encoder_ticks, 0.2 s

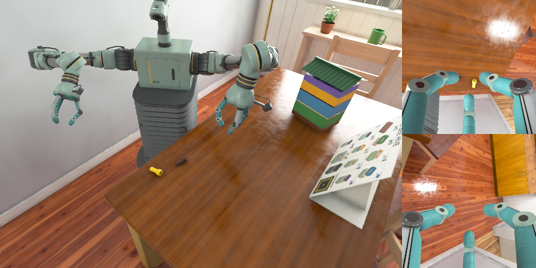R joints 107 70 -85 135 -149 100 -84, 504 -326 202, 76 -7 -64, 28 -87 42, 50, tips 0 -33 146, 28 17 146, -28 17 146. L joints 124 44 -99 67 -107 121 -9, 569 320 287, 18 -22 -96, 98 13 16, 37, tips 0 26 147, 23 -13 147, -23 -13 146. Torso joints 181. Base. Camera 1182 260 807, -74 -4 -68, -8 100 3
3271,2839,1078,3579,354,3190,1098,50,0,-33,146,28,17,146,-28,17,146,3457,2548,919,2805,827,3421,1946,37,0,26,147,23,-13,147,-23,-13,146,181,0,0,2048

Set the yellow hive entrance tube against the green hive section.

3271,2839,1078,3579,354,3190,1098,50,0,-33,147,29,17,147,-29,17,147,3421,2534,944,2815,832,3414,2123,37,0,27,147,23,-13,147,-23,-13,147,181,0,0,2048
